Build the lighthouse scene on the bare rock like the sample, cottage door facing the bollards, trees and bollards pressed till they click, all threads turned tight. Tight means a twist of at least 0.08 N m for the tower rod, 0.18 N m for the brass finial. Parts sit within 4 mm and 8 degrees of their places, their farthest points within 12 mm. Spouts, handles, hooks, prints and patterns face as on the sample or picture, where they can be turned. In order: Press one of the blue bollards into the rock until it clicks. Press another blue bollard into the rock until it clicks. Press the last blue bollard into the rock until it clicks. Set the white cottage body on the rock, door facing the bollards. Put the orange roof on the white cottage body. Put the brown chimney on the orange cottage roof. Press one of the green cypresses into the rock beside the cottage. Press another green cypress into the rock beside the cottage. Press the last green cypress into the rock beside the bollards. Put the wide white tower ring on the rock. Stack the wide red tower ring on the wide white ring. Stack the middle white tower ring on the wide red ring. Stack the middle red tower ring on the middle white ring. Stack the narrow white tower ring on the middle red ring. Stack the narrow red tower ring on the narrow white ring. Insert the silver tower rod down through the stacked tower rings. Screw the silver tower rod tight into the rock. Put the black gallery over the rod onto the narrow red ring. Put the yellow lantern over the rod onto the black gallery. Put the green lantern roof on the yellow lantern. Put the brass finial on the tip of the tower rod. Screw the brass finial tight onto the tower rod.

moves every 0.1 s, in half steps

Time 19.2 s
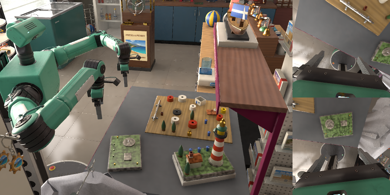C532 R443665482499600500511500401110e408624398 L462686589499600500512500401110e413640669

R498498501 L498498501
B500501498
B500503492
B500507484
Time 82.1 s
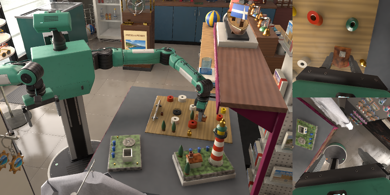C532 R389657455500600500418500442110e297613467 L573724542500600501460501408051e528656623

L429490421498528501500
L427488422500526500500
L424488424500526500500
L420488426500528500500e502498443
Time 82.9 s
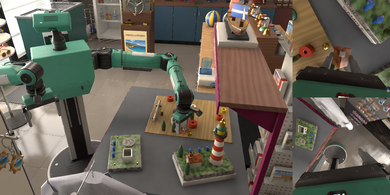C532 R389657455500600500418500442110e297612467 L540720510500600501427500432051e529657603

L407490443498528501500e495496443
L406488446498526501500e493494444
L406486448500526500500
L404488454500526500500
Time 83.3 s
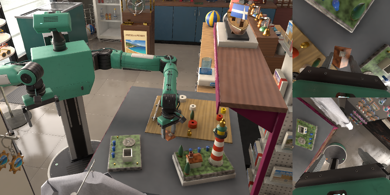C532 R389657455500600500418500442110e297613467 L521718498500600500415500448051e527656591

L402490457500526500500
L400488458500528500500
L401488460500528500500
L400490458500526500500e477498432
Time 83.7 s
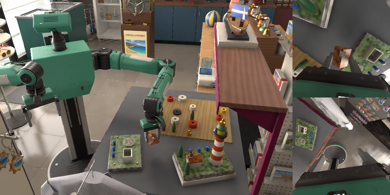C532 R389657455500600500418500442110e297613467 L499717488500600500406500467051e524657579

L402490457500526500500e474492432
L403488459500526500500
L406490462500526500500
L421498467498520501500
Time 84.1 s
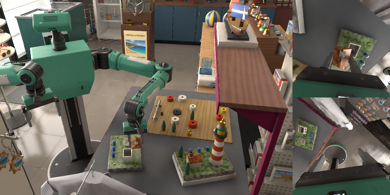C532 R389657455500600500418500442110e297612467 L479715479500600501401500485051e518656564

L440510477498516501500
L465524488
L486530496500504500500
L496522500
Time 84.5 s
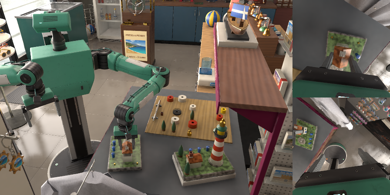C532 R389657455500600500418500442110e297612467 L470720475500600500400500493051e515659558

hold
hold
hold
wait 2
L502498503
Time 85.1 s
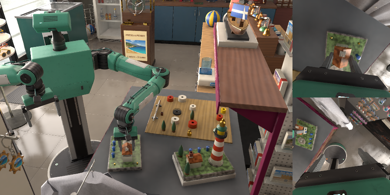C532 R389657455500600500418500442110e297612467 L470721475500600500400500493051e514660558

hold
hold
hold
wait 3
L498508504
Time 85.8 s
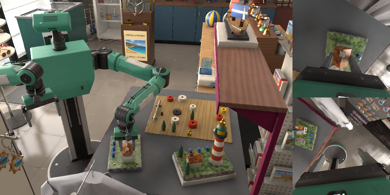C532 R389657455500600500418500442110e297612467 L470721476500600500400500493051e515660558

L497518506
L497520506
L499516503e497500495
L498508501e496498493
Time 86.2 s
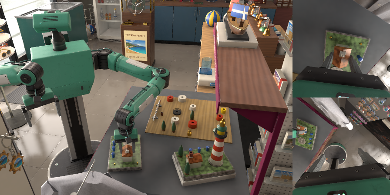C532 R389657455500600500418500442110e297612467 L470725476500600500400500493051e515661559

hold
L499500503501500497500
hold
hold
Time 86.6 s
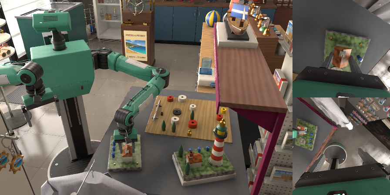C532 R389657455500600500418500442110e297612467 L470725476501600500400501493051e514661558

L499502503500500500513
hold
hold
hold
L499492503
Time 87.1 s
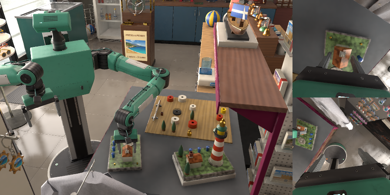C532 R389657455500600500418500442110e297612467 L470725476500600500400500493064e515661558

L499474503
L499454503
L502434508500496500500
L508426521500492500467
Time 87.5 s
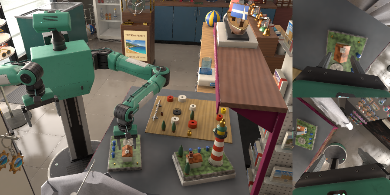C532 R389657455500600500418500442110e297612467 L470717477501600500400501492064e515658559

L521450548500482500500
L536482574500470500500
L544504588501464502500e537496580
L544510592501462502500
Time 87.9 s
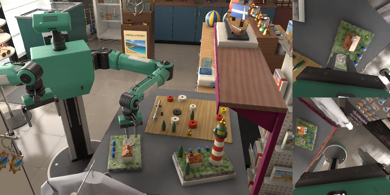C532 R389657455500600500418500442110e297613467 L477711490500600500404500473031e522655573

L543510591500462500500
L543508591500462500500
L543510591500462500500
L543510591500462500500
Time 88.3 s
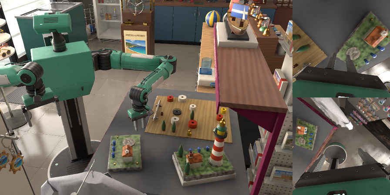C532 R389657455500600500418500442110e297614467 L487713510500600500415500447031e528656594

L543512591500462500500e509494599
L543512591500462500500
L541510592500462500500
L541510592503462501500
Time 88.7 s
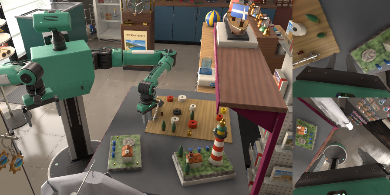C532 R389657455500600500418500442110e297613467 L497716529500600499434500425031e529655617

L542508589501462502500
L543510591500464500500
L543510591500464500500
L542508589500462500500
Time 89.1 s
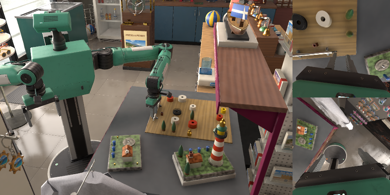C532 R389657455500600500418500442110e297613467 L506719549500600500457500410031e524653640

L542510589500462500500
L542512589502464499500
L536514578502468499500
L529520562500472500500
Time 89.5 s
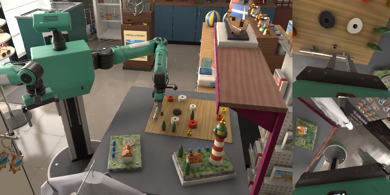C532 R389657455500600500418500442110e297613467 L516722567500600500483500401031e516650659

L517530537500484500500
L506536518500494500500
L500524504500498500500
hold
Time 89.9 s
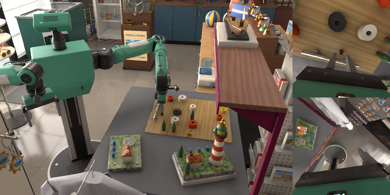C532 R389657455500600500418500442110e297613467 L518728572500600500491500400031e514648663

hold
hold
hold
hold
L497498499
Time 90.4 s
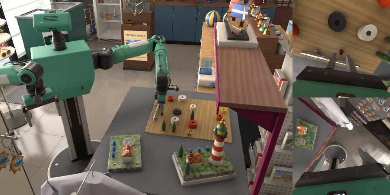C532 R389657455500600500418500442110e297613467 L518728572500600500491500400031e514648663

hold
hold
hold
L498514501
L500530500500502500500
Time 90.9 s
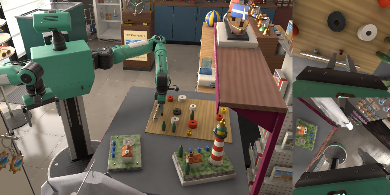C532 R389657455500600500418500442110e297613467 L518729572500600500491500400031e514648662

L500536500
L500532500
L498518501
hold
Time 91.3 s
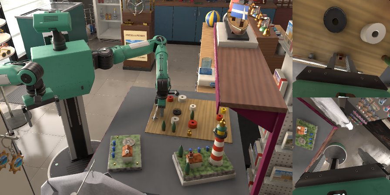C532 R389657455500600500418500442110e297613467 L519736572500600500490500401031e515649660

L497498502
L498498501499500498478
L498498501
hold
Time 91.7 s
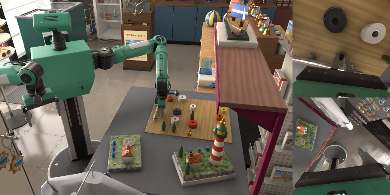C532 R389657455500600500418500442110e297613467 L519736572500600500490500401014e515649660

hold
L497494499
L497476499e500510504
L494454494e496508505
